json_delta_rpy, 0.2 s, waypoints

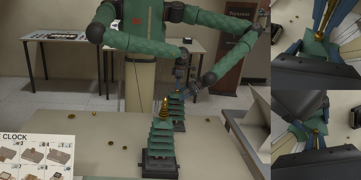R 534 237 299, 0 0 -100, 99 -16 0, 15. L 535 257 237, -2 -81 -58, -100 3 0, 92. Base. Camera 1816 -12 889, -90 -1 -44, -2 100 3

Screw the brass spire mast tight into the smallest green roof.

{"right": {"position": {"x": -0.5, "y": -0.1, "z": 0.2}, "rotation": {"roll": 0.0, "pitch": 0.1, "yaw": 27.1}}, "left": {"position": {"x": -0.2, "y": -0.3, "z": -0.4}, "grip": 0.79}}
